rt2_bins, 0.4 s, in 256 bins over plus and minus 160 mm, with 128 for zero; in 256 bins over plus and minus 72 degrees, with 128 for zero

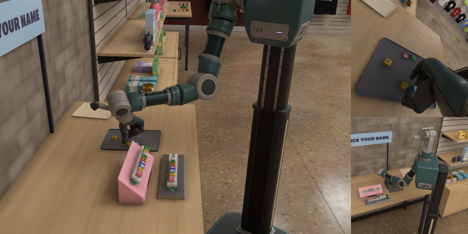R 397 -376 22, 0 0 -100, -95 -31 0, 11, tips 17 29 106, 17 65 108, 7 44 74, -10 40 66, -21 39 60. Base. Camera 1329 456 678, -76 -51 -41, -56 83 2

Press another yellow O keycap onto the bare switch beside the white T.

0 129 125 116 128 128 128 226 128 128 128 128 128 128 128 128 128 128 128 128 128 128 128 128 128 128
